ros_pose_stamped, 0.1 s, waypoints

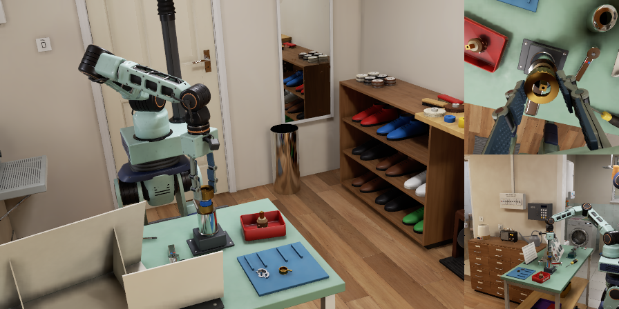R 538 48 187, -1 -1 -100, 48 -88 0, 49. Base. Camera 1865 -289 838, -88 29 -37, 34 94 -8
pose: {position: {x: 0.5378, y: 0.0477, z: 0.1873}, orientation: {x: 0.969, y: 0.245, z: -0.007, w: 0.001}}
gripper: {position: 0.0491}
base: {forward: 0.0000, left: 0.0000, turn_left: 0.000}

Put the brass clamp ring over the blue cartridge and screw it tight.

pose: {position: {x: 0.5372, y: 0.0480, z: 0.1835}, orientation: {x: 0.970, y: 0.245, z: -0.006, w: 0.000}}
gripper: {position: 0.0359}
base: {forward: 0.0001, left: -0.0002, turn_left: 0.000}
